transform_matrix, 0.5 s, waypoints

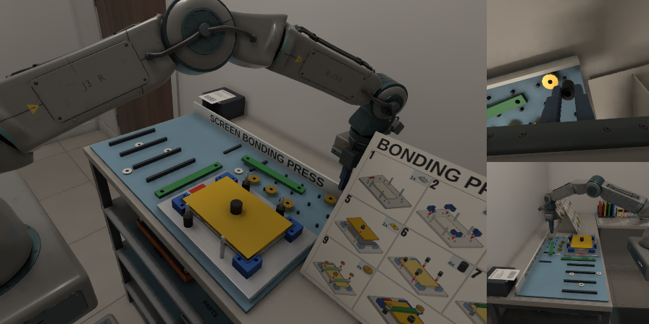R 684 -289 901, 0 0 -100, -22 -98 0, 18. Base. Camera 121 -455 1323, 62 54 -58, 69 -72 7
matrix: 0.977 -0.215 0.002 0.684 -0.215 -0.977 -0.004 -0.289 0.002 0.004 -1.000 0.901; gripper: 0.018
base: 0.000 0.000 0.000

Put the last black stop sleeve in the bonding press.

matrix: 0.987 -0.159 -0.001 0.594 -0.159 -0.987 -0.004 -0.238 0.000 0.004 -1.000 0.936; gripper: 0.000
